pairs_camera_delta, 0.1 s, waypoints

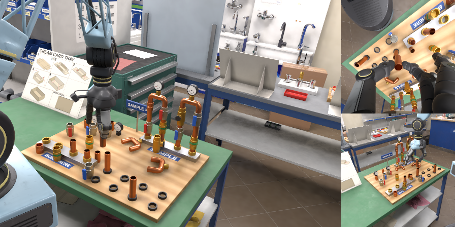R -239 61 1056, -9 90 42, -41 -42 81, 14, tips 0 -19 175, 30 96 176, 0 18 178, -30 102 174. Base. Camera 718, 9 -90 -42

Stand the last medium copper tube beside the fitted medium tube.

position x=-58 y=-19 z=+26 rotation rx=+0.8 ry=-4.7 rz=-1.6 grip=-14 thumb thumb_x=+0 thumb_y=+27 thumb_z=-13 index index_x=+0 index_y=-1 index_z=+1 middle middle_x=+0 middle_y=-42 middle_z=-24 ring ring_x=+0 ring_y=+7 ring_z=-5 | base forward=+0 left=+0 turn_left=+0.0
